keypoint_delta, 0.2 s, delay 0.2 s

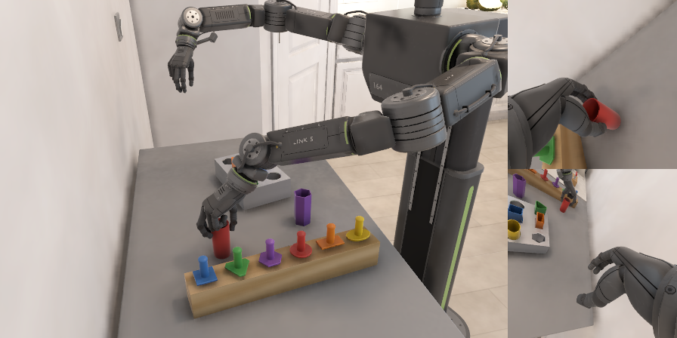R -222 371 1244, 0 100 0, -30 0 -95, 48, tips 13 9 105, 20 70 106, 5 70 105, -8 34 55, -18 33 50. L -95 540 729, 0 100 0, 95 0 33, 37, tips 13 -13 105, 20 -63 106, 5 -63 106, -8 -34 56, -18 -33 50. Base. Camera 610, -2 47 88, 100 4 0

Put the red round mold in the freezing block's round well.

R500500500501500504498500496t500499500i500500500m500500500r500500500l500500500 L502479505483499494515499505t501490498i499505499m500505499r500500498l500500498 B500500500
